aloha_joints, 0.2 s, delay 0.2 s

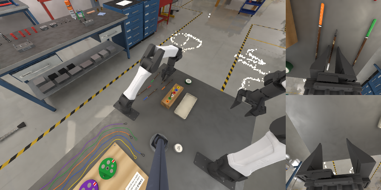R joints -1 26 74 82 88 2, 398 -295 115, -3 4 -100, 4 100 4, 75. L joints 12 48 62 74 88 6, 456 204 13, -7 -3 -100, 10 99 -3, 24. Camera -103 40 632, 45 31 -84, 57 -82 0
[0.209, 0.842, 1.078, 1.288, 1.528, 0.106, 0.32, -0.010, 0.459, 1.289, 1.423, 1.531, 0.027, 1.00]

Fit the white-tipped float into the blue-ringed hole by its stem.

[0.203, 0.842, 1.080, 1.289, 1.542, 0.099, 0.00, -0.010, 0.459, 1.289, 1.423, 1.531, 0.027, 1.00]
